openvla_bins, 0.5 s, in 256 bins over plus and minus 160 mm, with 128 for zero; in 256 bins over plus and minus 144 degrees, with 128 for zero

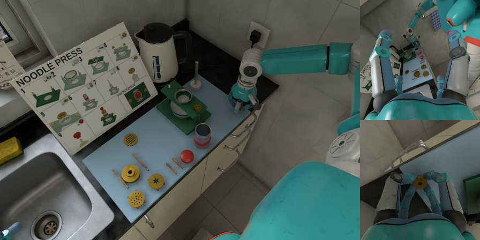R 223 -52 911, 2 56 83, -89 -38 27, 21, tips 0 -18 123, 18 0 123, 0 16 122, -16 0 123. L -246 221 373, 80 -42 43, 59 41 -69, 126, tips 0 73 123, 73 0 123, 0 -73 123, -73 0 123. Base. Camera 771, -1 -55 -83

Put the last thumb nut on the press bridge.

61 88 92 128 105 93 12 128 128 128 128 128 128 128 128 128 128 128 128 128 128 128 128 128 128 255 128 128 128 128 128 128 128 128 128 128 128 128 128 128 128
